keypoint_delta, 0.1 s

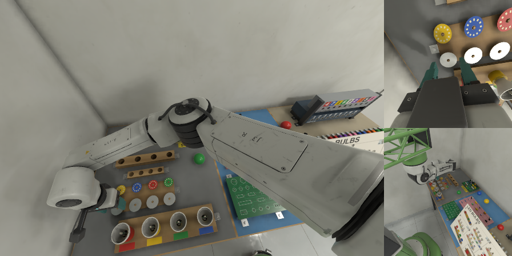R -285 569 99, 0 100 0, 99 0 16, 55. Base. Camera 617, 0 77 64, 100 0 0

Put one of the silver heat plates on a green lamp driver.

R500508500 B500500500
